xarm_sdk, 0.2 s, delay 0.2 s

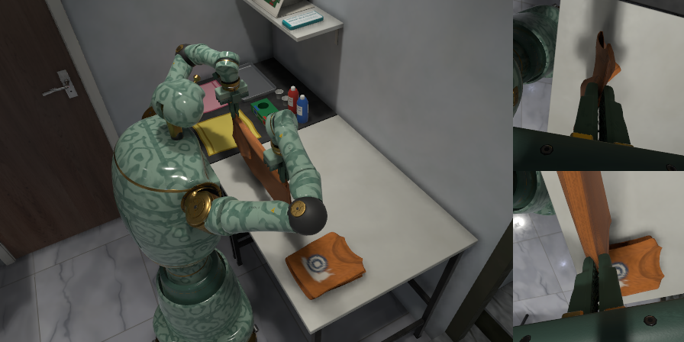R 355 -194 1098, 1 1 -100, 100 -1 1, 4. L 357 191 1099, 0 0 -100, 100 0 0, 4. Base. Camera -41 -961 1990, 26 66 -70, 89 -44 -8
right.set_servo_cartesian([355.2, -193.9, 1098.2, 179.7, -0.3, 89.7])
right.set_gripper_position(27)
left.set_servo_cartesian([357.1, 190.9, 1098.7, -179.8, -0.2, 89.7])
left.set_gripper_position(31)
base.move(0.0, 0.0, 0.0)

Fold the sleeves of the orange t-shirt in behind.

right.set_servo_cartesian([321.2, -193.8, 1124.0, 179.9, -0.3, 89.7])
right.set_gripper_position(13)
left.set_servo_cartesian([323.6, 191.3, 1124.2, -179.4, -0.3, 89.7])
left.set_gripper_position(18)
